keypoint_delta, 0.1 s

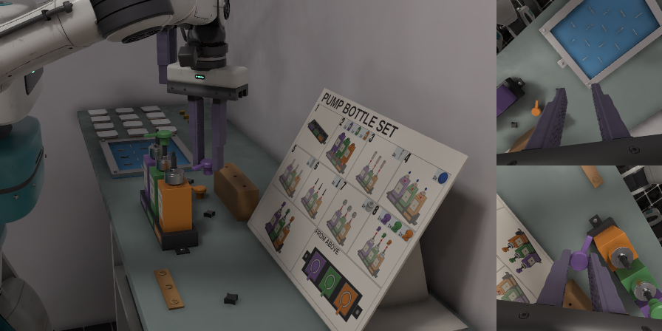R -64 347 1007, 1 100 0, -91 1 42, 26. L -180 280 1403, 0 100 0, 20 0 98, 37. Base. Camera 509, 1 33 94, 100 -2 0

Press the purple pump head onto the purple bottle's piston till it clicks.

R478470534487500501510500500 L500500500 B500500500
